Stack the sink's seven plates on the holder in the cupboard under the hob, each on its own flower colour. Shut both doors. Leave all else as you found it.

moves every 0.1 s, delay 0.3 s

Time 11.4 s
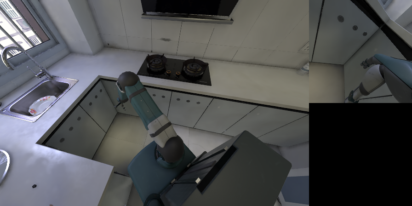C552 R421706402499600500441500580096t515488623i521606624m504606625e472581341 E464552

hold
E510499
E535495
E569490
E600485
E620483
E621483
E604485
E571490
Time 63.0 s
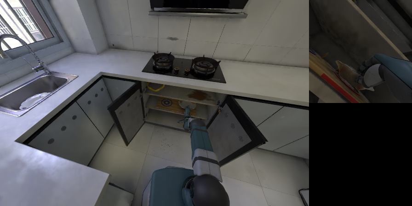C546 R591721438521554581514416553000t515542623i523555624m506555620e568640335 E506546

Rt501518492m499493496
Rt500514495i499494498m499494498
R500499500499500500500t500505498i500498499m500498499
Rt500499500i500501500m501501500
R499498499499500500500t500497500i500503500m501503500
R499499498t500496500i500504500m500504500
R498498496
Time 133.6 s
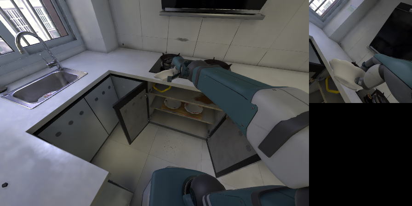C546 R528582381494584553490446584000t514540623i523553624m505556624e548536243 E506546

R504554494501501500500
R505554495502501500500
R506553496503501501500
R508553498504502501500
R510553499505502501500
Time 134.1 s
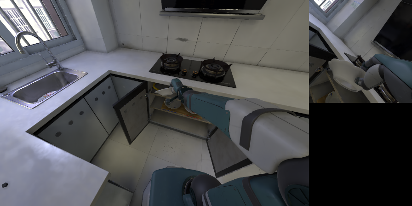C546 R530610378495584554491445583000t514540623i523553624m505556624e547535251 E506546

R511554500506503500500
R512553501508503500500
R514552502509503500500
R516552503510504501500
R516552505510504501500
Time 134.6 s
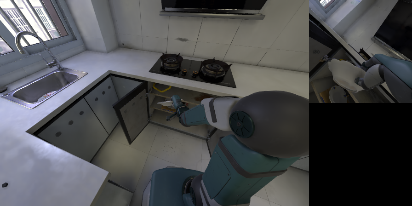C546 R535639378496578562495438578000t514540623i523553624m505556624e545539279 E506546

R516552507511504500500
R515551510512504500500
R515551513512503500500
R514549518513503500500
R513547523513503500500
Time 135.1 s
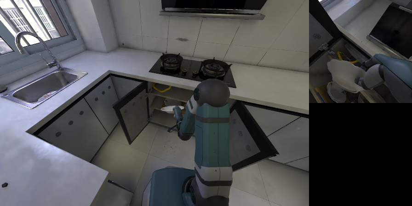C546 R543666381500566575500425566000t514539623i523553624m505556624e547564319 E506546

R512544529513503499500
R511540534514502499500
R510535539513502499500
R509531542512501500500
R508525542510501500500
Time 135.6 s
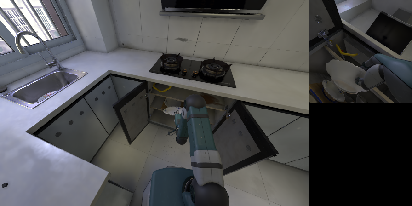C546 R550690395504548588502412547000t514539623i523553624m505556624e551601337 E506546

R507520541508501500500
R506515540505501499500
R505511540503500500500
R503508541502500500500
R503506541502500500500
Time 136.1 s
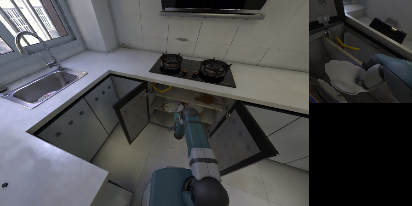C546 R554703416506533594502406533000t514539623i523553624m505556624e552625339 E506546

R502505540
R502505538500500500500
R502505532498500500500t505514495m500489493
R502504525497500500500
R501506519493500500500
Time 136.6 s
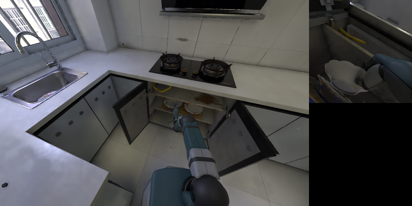C546 R555708437506531595502405531000t514539623i523553624m505556624e552640337 E506546

R500508515489500501500
R500508509488500501500
R500508505489500501500
R500508503489500501500
R500508501490500501500m499492495
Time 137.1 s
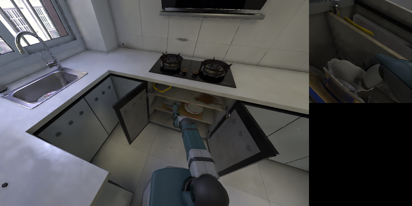C546 R556713446506544589503410544000t515539623i523553624m506555623e552642337 E506546

R500504500494500500500
hold
Rt503517494i497487494m500491496
hold
hold
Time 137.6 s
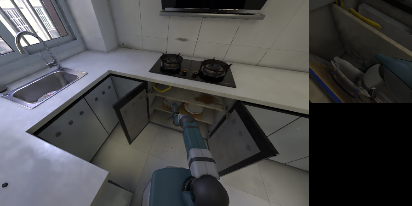C546 R556717446506556583504417556000t515539623i523552624m505554622e553638338 E506546

R500499500500500500500
Rt502510497i500494497m499497498
R500497500499500500500t500501500i501500500m500501500
R500496500t500498500i500502500m500502500
R500496499t500496500i500504500m500504500
R500498495t500497499i500505500m500505500
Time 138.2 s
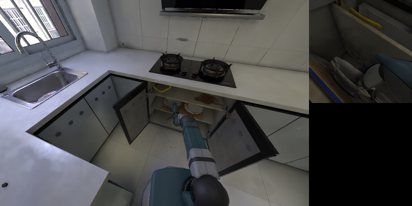C546 R556717446506556583504417556000t514538624i522552624m506553623e553637338 E506546

R499497490i500504500
R499498486t501500499
R499498485
R499498484
R499497484
